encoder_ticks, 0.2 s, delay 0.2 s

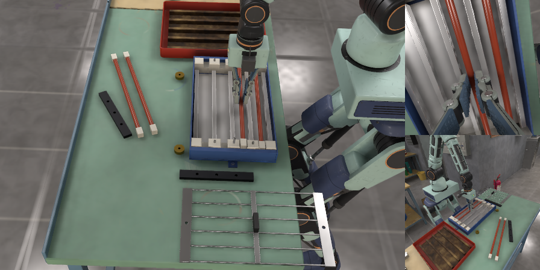R joints -18 22 -10 136 10 22 89, 354 52 50, 0 0 -100, -100 0 0, 10. Torso joints 329. Base. Camera 476 982 941, -2 -66 -75, -100 -2 4
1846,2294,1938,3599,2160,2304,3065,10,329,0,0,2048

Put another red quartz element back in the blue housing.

1854,2315,1946,3598,2169,2284,3056,0,329,0,0,2048
